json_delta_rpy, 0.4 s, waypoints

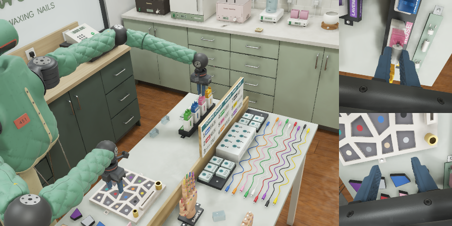R 513 -21 149, 0 0 -100, 98 -21 0, 50. L 693 762 170, 0 0 -100, -97 23 0, 15. Base. Camera 1163 -902 1246, -31 76 -57, 94 32 -9

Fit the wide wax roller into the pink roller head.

{"right": {"position": {"x": -0.1, "y": -0.2, "z": 0.1}, "rotation": {"roll": 0.0, "pitch": 0.0, "yaw": 0.1}}, "left": {"position": {"x": -0.7, "y": 0.5, "z": -7.9}, "rotation": {"roll": 0.1, "pitch": -0.1, "yaw": 0.0}, "grip": 0.08}, "base": {"forward": -0.1, "left": -0.4, "turn_left": 0.0}}
